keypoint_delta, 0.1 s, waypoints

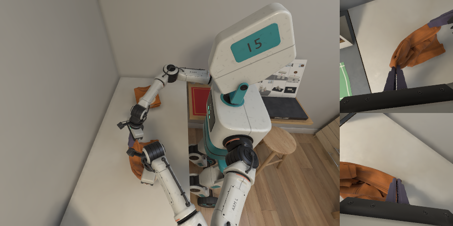R -217 813 441, -29 94 -16, -47 0 88, 4. L -82 733 230, -14 99 0, 17 2 99, 4. Base. Camera 1675, 1 77 64, 100 -1 0

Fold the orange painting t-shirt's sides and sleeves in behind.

R524443553485495504491495497 L513453509476496494472493504 B500500500
